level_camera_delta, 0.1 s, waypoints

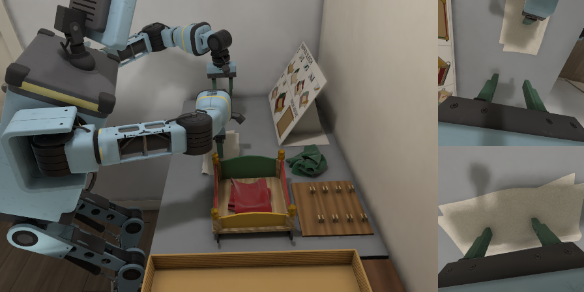R -47 747 1042, 0 100 -1, -2 -1 -100, 83. L -27 605 1223, 0 100 0, -100 0 2, 51. Base. Camera 1527, -4 58 81, 100 7 0

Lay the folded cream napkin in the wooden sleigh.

R500508500500500500500 L500500500500500499500 B500500500
